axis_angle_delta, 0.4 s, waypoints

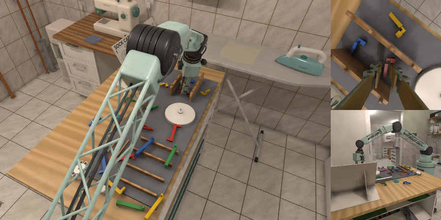R 1071 -133 881, 15 10 -98, -93 -33 -17, 26. Base. Camera 70 -247 1726, 68 15 -72, 24 -97 3

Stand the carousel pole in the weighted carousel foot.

position: 0.0 0.0 -0.1; gripper: 0.0
base: 0.0 0.0 0.0
